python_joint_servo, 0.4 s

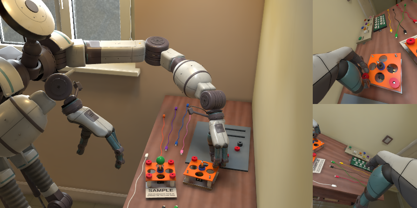R joints 83 65 -30 126 -113 98 -135, 618 -331 319, 0 0 -100, 100 0 0, 119, tips 21 -14 152, 30 130 154, 6 130 155. L joints 113 40 -100 79 101 -43 -16, 873 146 73, 0 -1 -100, -64 76 -1, 17, tips 23 -40 152, 35 -79 154, 8 -78 153. Torso joints 465. Base. Camera 1216 -1279 1059, -35 82 -45, 92 40 1
right.servo_j([1.443, 1.141, -0.519, 2.196, -1.964, 1.710, -2.356])
right.gripper.move(0.119)
right.move_thumb(0.021, -0.014, 0.152)
right.move_index(0.030, 0.130, 0.154)
right.move_middle(0.006, 0.130, 0.155)
left.servo_j([1.981, 0.700, -1.745, 1.376, 1.771, -0.747, -0.284])
left.gripper.move(0.017)
left.move_thumb(0.023, -0.040, 0.152)
left.move_index(0.035, -0.079, 0.154)
left.move_middle(0.008, -0.078, 0.153)
torso.move(0.465)
base.move(0.000, 0.000, 0.000)

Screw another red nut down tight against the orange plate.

right.servo_j([1.451, 1.138, -0.519, 2.195, -1.963, 1.717, -2.356])
left.servo_j([2.068, 0.705, -1.868, 1.531, 1.263, -0.743, 0.617])
left.gripper.move(0.021)
left.move_thumb(0.023, -0.039, 0.152)
left.move_index(0.034, -0.081, 0.154)
left.move_middle(0.008, -0.080, 0.153)
torso.move(0.463)
